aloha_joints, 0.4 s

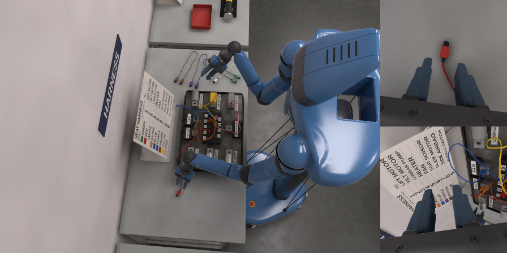R joints 37 7 129 45 -107 -106, 481 -332 351, 63 38 -68, -76 8 -65, 28. L joints -11 13 77 -28 -85 -100, 550 225 84, 18 43 -88, 93 -38 0, 36. Torso joints 845. Base. Camera 353 686 1986, 10 -39 -91, -99 -14 -4
[-0.200, 0.234, 1.347, -0.481, -1.491, -1.739, 0.38, 0.653, 0.119, 2.247, 0.791, -1.876, -1.847, 0.30, 0.845, 0.000, 0.000, 0.000]

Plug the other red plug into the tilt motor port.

[-0.182, 0.248, 1.274, -0.483, -1.428, -1.727, 0.34, 0.651, 0.120, 2.246, 0.790, -1.875, -1.847, 0.30, 0.845, 0.000, 0.000, 0.000]
